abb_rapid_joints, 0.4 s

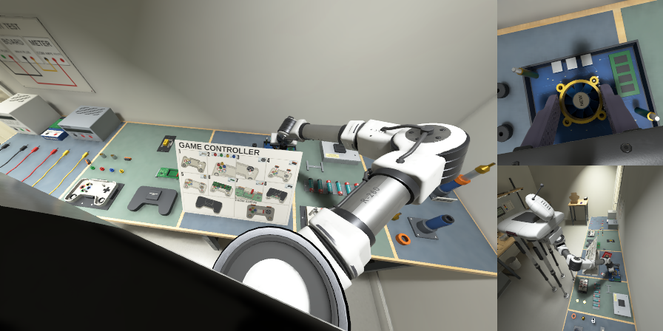R joints 40 105 -118 105 -110 43 62, 821 79 57, 45 13 -88, 26 -96 0, 49. Torso joints 676. Base. Head 21 54. Camera 239 26 659, 56 21 -80, 35 -94 0
MoveAbsJ [39.8,104.5,-117.9,105.0,-110.1,42.6,62.4], vmax, fine, tool0;
g_MoveTo 49.1;
Set_torso [676.2];
Set_base [0.0,0.0,0.0];
Set_head [20.5,53.5];

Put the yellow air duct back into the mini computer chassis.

MoveAbsJ [39.5,104.6,-118.0,104.7,-109.2,42.8,61.7], vmax, fine, tool0;
g_MoveTo 64.1;
Set_base [-0.2,0.0,0.0];
